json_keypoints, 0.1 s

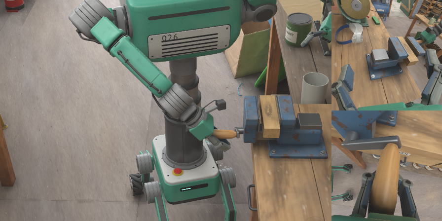R 589 -18 942, 18 63 -76, 96 -27 0, 0. L 476 317 1128, 73 -59 -35, -45 -80 40, 116. Camera 1750 -423 2006, -78 16 -60, 22 98 -3
{"right": {"points": [567.4, -93.2, 1032.6, 579.0, -14.8, 941.8, 598.3, -20.2, 941.9]}, "left": {"points": [389.0, 387.7, 1170.1, 445.4, 262.7, 1155.0, 506.8, 371.0, 1100.3]}}

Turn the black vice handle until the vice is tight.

{"right": {"points": [571.5, -94.3, 981.5, 583.5, -15.7, 891.0, 602.8, -21.2, 891.1]}, "left": {"points": [390.6, 387.1, 1169.6, 446.9, 262.1, 1154.5, 508.4, 370.4, 1099.8]}}
